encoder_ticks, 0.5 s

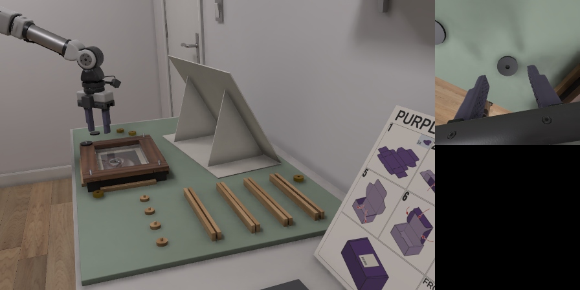R joints -68 103 111 119 88 65 109, 647 97 62, 0 0 -100, 39 -92 0, 54. Torso joints 685. Base. Camera 61 -1201 456, 60 73 -32, 76 -65 -4
1271,3224,3314,3402,3048,2789,3294,54,685,0,0,2048

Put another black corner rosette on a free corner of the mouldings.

1281,3201,3345,3394,3083,2772,3282,54,685,0,0,2048
